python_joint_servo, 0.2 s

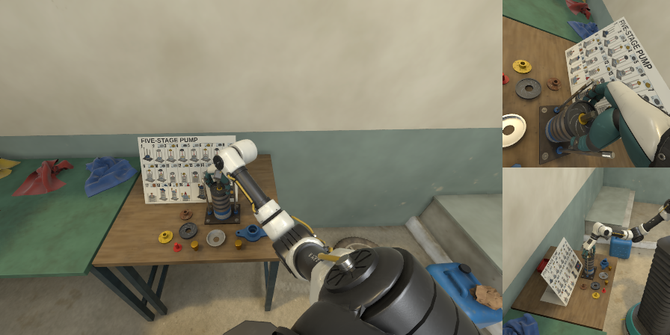R joints 26 23 90 33 -80 -14, 556 -340 172, -1 2 -100, 96 27 0, 65, tips 15 5 125, 24 85 125, 6 86 125, -10 42 56, -22 41 51. Torso joints 444. Base. Head -42 41. Camera 56 -61 756, 57 -50 -65, -67 -75 0
arm.servo_j([0.449, 0.400, 1.563, 0.582, -1.392, -0.243])
arm.gripper.move(0.065)
arm.move_thumb(0.015, 0.005, 0.125)
arm.move_index(0.024, 0.085, 0.125)
arm.move_middle(0.006, 0.086, 0.125)
arm.move_ring(-0.010, 0.042, 0.056)
arm.move_little(-0.022, 0.041, 0.051)
torso.move(0.444)
base.move(0.000, 0.000, 0.000)
head.move(-0.728, 0.709)

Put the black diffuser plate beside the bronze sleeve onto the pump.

arm.servo_j([0.444, 0.398, 1.551, 0.580, -1.377, -0.251])
arm.gripper.move(0.050)
arm.move_thumb(0.015, 0.014, 0.125)
arm.move_index(0.023, 0.081, 0.125)
arm.move_middle(0.006, 0.081, 0.124)
arm.move_ring(-0.010, 0.042, 0.057)
arm.move_little(-0.021, 0.041, 0.051)
